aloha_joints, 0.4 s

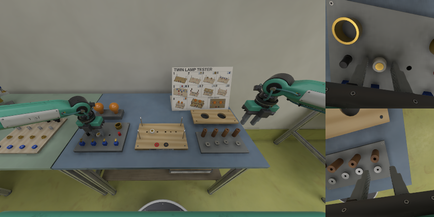R joints 125 73 -126 114 -82 85 -139, 491 -423 142, -1 0 -100, -6 -100 0, 38. L joints 107 66 -123 115 -90 72 -133, 499 367 32, -1 0 -100, 1 -100 0, 43. Torso joints 557. Base. Head 0 42. Camera 138 0 554, 74 0 -67, 0 -100 0
[1.870, 1.158, -2.143, 2.003, -1.579, 1.253, -2.323, 0.40, 2.185, 1.281, -2.191, 1.988, -1.431, 1.485, -2.434, 0.35, 0.557, 0.000, 0.000, 0.000, 0.001, 0.735]

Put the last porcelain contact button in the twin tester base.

[1.872, 1.162, -2.144, 2.009, -1.587, 1.250, -2.320, 0.18, 2.185, 1.281, -2.191, 1.988, -1.431, 1.485, -2.433, 0.35, 0.556, 0.000, 0.000, 0.000, -0.002, 0.734]
